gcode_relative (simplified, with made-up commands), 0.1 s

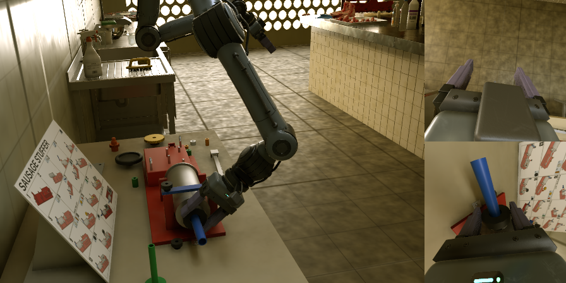R 21 -518 73, -71 11 -69, -70 1 72, 61. L 466 275 347, 64 6 -77, -3 -99 -10, 94. Base. Camera -101 -1440 643, 17 91 -37, 98 -20 -4

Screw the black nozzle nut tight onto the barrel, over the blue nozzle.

T1 G91 G1 X0.4 Y0.4 Z0.2 A-0.1 B0.6 C-0.2 S74.1
